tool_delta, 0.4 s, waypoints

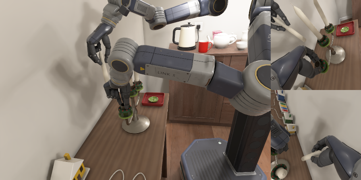R -153 185 612, 0 100 0, -90 0 -45, 11, tips 15 32 125, 24 58 125, 6 58 126, -10 41 61, -21 40 55. L -76 318 490, 0 100 -1, 45 -1 -90, 21, tips 16 -29 124, 23 -64 125, 6 -65 125, -9 -40 60, -21 -40 54. Base. Camera 1288, -5 48 88, 99 11 0

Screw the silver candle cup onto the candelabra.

R500500500501500500489t500504499i500499499m500497499r500499501l501500501 L500498500500500595485t499489497i499504498m500503499r499500497l500499498 B499500500
